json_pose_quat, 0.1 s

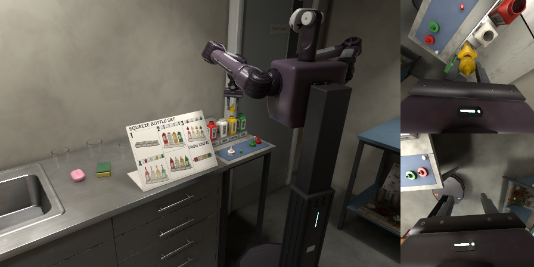R 402 -240 207, 0 0 -100, 26 -97 0, 64. L 520 88 204, 0 0 -100, 62 79 0, 38. Base. Camera -947 912 751, 85 -36 -39, -38 -92 1
{"right": {"position": [0.402, -0.240, 0.207], "rotation": [0.000, -0.991, -0.132, 0.001], "gripper": 0.064}, "left": {"position": [0.520, 0.088, 0.204], "rotation": [0.002, -0.327, -0.945, -0.001], "gripper": 0.038}, "base": [0.000, 0.000, 0.000]}

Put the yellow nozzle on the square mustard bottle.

{"left": {"rotation": [0.003, -0.322, -0.947, -0.001], "gripper": 0.028}}
